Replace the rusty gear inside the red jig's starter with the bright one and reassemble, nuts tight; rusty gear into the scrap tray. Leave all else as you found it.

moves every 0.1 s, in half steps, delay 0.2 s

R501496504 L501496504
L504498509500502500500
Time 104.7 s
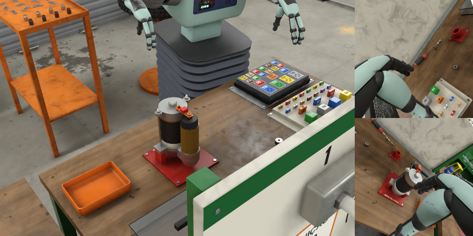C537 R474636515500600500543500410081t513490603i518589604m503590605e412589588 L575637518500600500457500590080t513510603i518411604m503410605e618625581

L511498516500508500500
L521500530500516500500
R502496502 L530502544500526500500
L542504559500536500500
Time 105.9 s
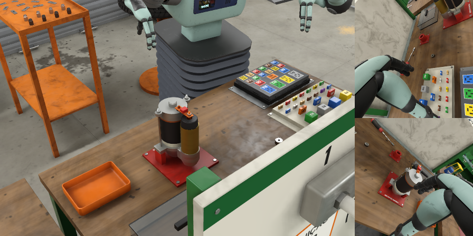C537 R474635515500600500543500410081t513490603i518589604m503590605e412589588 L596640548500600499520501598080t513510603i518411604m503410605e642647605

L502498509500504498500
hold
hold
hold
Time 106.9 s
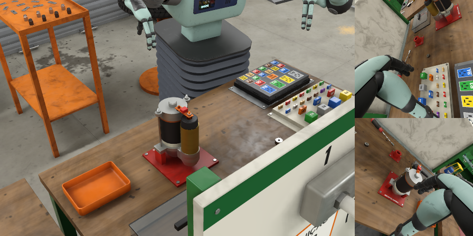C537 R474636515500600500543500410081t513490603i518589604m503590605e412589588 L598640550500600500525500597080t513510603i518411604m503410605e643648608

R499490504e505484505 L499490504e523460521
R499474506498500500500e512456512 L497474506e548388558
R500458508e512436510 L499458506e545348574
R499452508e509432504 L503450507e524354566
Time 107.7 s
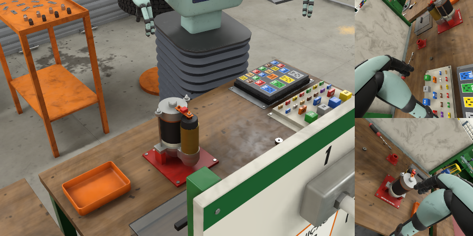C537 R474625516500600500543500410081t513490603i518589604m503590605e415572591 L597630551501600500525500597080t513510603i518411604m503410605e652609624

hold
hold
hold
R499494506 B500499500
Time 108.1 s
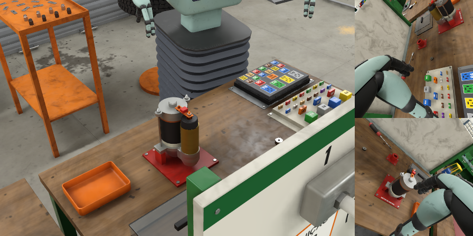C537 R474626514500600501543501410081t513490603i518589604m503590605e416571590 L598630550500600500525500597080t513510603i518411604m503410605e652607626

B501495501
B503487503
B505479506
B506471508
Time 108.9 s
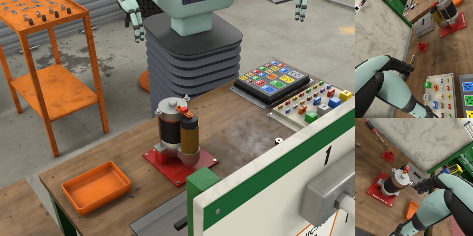C537 R464625502500600500546500411081t513490603i518589604m503590605e403571576 L586630542500600500522500598080t513510603i518411604m503410605e638607618

B513441515
B514437516
B515434517
B515432517
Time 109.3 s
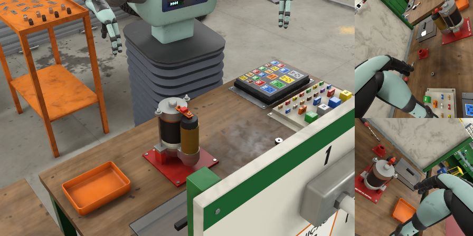C537 R450625484500600500550500413081t513490603i518589604m503590605e385571554 L570630529500600500517500598080t513510603i518411604m503410605e618607607

B515431517
B515432518
B516433518
B515434517
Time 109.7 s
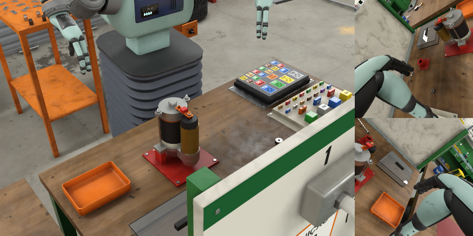C537 R434625460500600501554500416081t513490603i518589604m503590605e366571528 L551630512500600500512500599080t513510603i518411604m503410605e596607594

B514437516
B513442515
B512447513
B510452512
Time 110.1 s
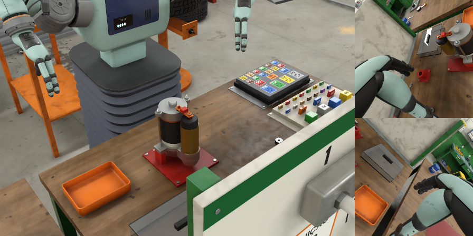C537 R421626438500600501559501419081t513490603i518589604m503590605e350571502 L536630495500600500507500600080t513510603i518411604m503410605e576607580

B509458511
B508464509
B506472507
B504480505
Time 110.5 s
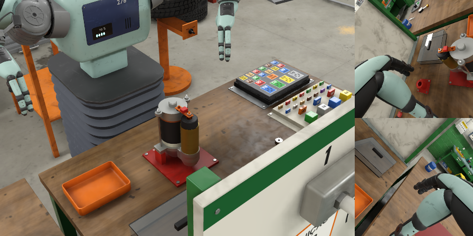C537 R412625423500600500561500421081t513490603i518589604m503590605e339571485 L525630484500600500504500600080t513510603i518411604m503410605e562607570

B503488503
hold
hold
hold
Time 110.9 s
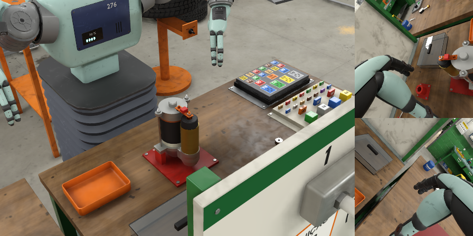C537 R410626418500600501562500422081t513490603i518589604m503590605e336571479 L522630480500600500503500600080t513510603i518411604m503410605e558607566

hold
hold
hold
hold
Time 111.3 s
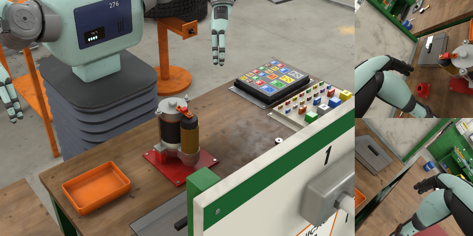C537 R410625419500600500562500422081t513490603i518589604m503590605e336571479 L523630481500600500503500600080t513510603i518411604m503410605e559607566

hold
hold
L510502512
L523510521
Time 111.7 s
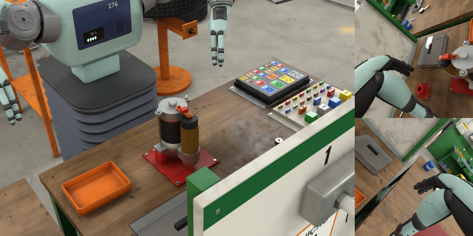C537 R410625418500600500562500422081t513490603i518589604m503590605e336571479 L522630481500600500503500600080t513510603i518411604m503410605e558607566

L541520532
L557528545
L563532553500498500500
L562532550
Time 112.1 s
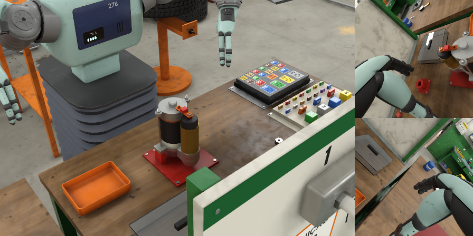C537 R410625418500600501562500422081t513490603i518589604m503590605e336571479 L531635487500600500503500600080t513510603i518411604m503410605e559609577

L546522537
L528512524
L512504510
hold
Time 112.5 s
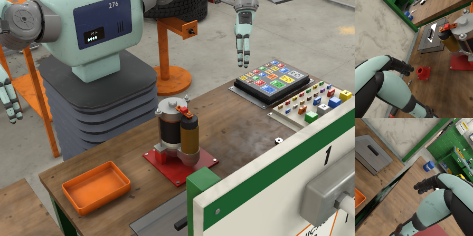C537 R410625419500600500562500422081t513490603i518589604m503590605e336571479 L541640495500600499502501600080t513510603i518411604m503410605e558611589

L498498502
hold
hold
R502500502500498500500
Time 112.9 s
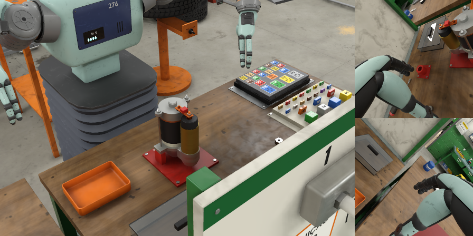C537 R410625418500600500562500422081t513490603i518589604m503590605e336571479 L542641495500600500502500600080t513510603i518411604m503410605e558611589

R510506502502492500500e497516475
R522514500504486501500e494532454
R537522499504480501500e498548435
R551528500504472501500e504564417
R562530504504468501500e514578407
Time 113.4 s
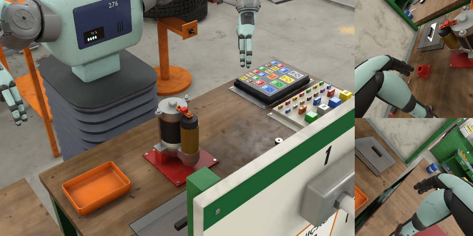C537 R414628419499600502568502427081t513490603i518589604m503590605e335577470 L542641495500600500502500600080t513510603i518411604m503410605e558611589

R574530508502464500500
R583530512502462500500
R588524517500464498500
R591520523497464495500
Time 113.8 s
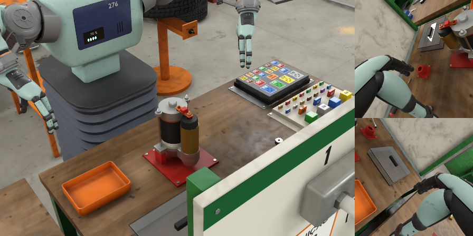C537 R431636419497600505586505449081t513490603i518589604m503590605e341596449 L542641495500600500502500600080t513510603i518411604m503410605e558611589

R587516527495466495500e577584435
R578512529494472497500e577578447
R566506527496478497500e573564461
R551500522497482495500e555546476
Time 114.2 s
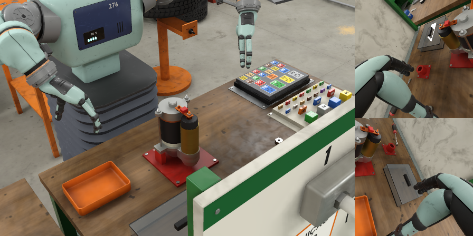C537 R448640423498600502595503470081t513490603i518589604m503590605e357615434 L542641495500600500502500600080t513510603i518411604m503410605e558611589

R532502516498488498500e539532485
R513498509498496498500
R501498504
hold
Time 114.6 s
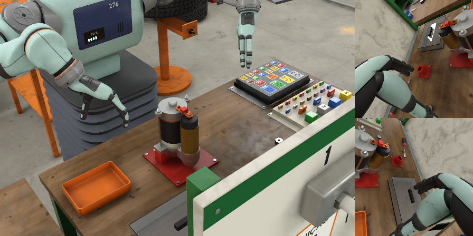C537 R458641427499600500598501481081t513490603i518589604m503590605e366621430 L542641495500600500502500600080t513510603i518411604m503410605e558611589

hold
hold
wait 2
R497494504
hold
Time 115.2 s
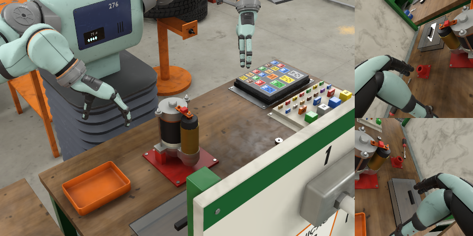C537 R458641427500600500598500481081t513490603i518589604m503590605e366621430 L542641495500600500502500600080t513510603i518411604m503410605e558611589

hold
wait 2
Li499500500m500507500
Li498500500m500525495
Li496500500m501545478
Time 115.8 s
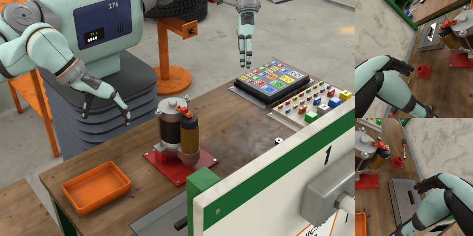C537 R458641427500600500598500481081t513490603i518589604m503590605e366621430 L542641495500600500502500600080t513510603i518411604m503411605e558611589

Li496500500m502545461
Lm501528463
Lm500509479
Lm501502492
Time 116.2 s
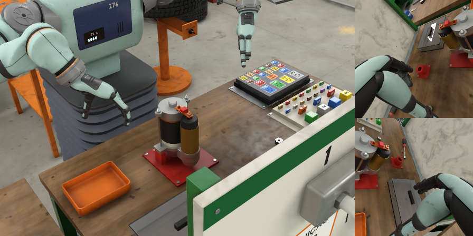C537 R458641427500600500598500481081t513490603i518589604m503590605e366621430 L542641495500600500502500600063t513510603i514411604m504459578e558611589

Lm500501497
hold
Ri499500500m500493500
Ri497500500m500474495 Lm500500499
Ri496500500m501455478
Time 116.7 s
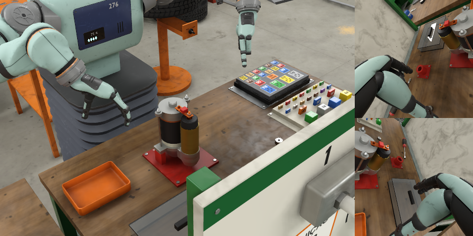C537 R458641427500600500598500481081t513490603i518589604m503590605e366621430 L542641495500600500502500600060t513511603i513412604m505463563e558611589

Ri496500500m502455461
Rm501472463
Rm500490477
Rm501498494
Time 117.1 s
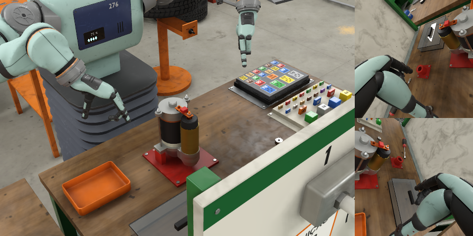C537 R458641427500600500598500481063t513490603i514588604m504541578e366621430 L542641495500600500502500600060t513511603i513412604m505463562e558611589

Rm500500497
L496498499t500497501i500504501
Rm500500498 L489498492500506500500t500492501i500509499
L479500480500514500500t500489497i500512492
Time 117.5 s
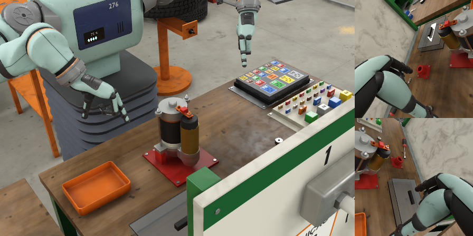C537 R458641427500600500598500481060t513489603i513588604m505537564e366621430 L542641495500600500502500600060t513511603i513412604m505463562e558611589

L464506463500522500500t500489493i500510490
L451510446500532500500t500489488i500509487
L439510434500540500500t500490488i500510492
L432512428500544500500t500488492i500510495
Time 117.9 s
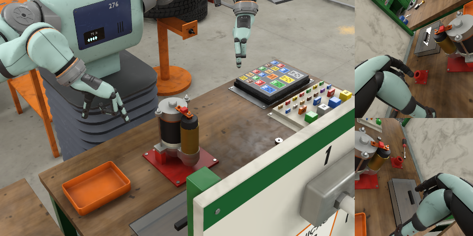C537 R458641428500600500598500480060t513489603i513588604m505537563e366621430 L536642489500600500515500599040t513498600i513427598m505463562e559615578

L429514425500546500500t501489496i501510499
L429514425498544500500t501490499i502511500
L429512425498544502500t501489499i501510500
L432514428498544502500t501492500i501505500
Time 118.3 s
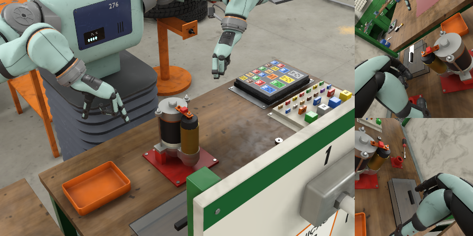C537 R458641427500600500598500481060t513489603i513588604m505537563e366621430 L522645472500600501547499588021t514485591i514439592m505463562e557622555

L439516437498540500500i500503500
L449518448498532500500t500497500i500501500
L466514465498522500500t500501499i501506498m500500499
L481510482498514500500t500502500i500501500m500500501
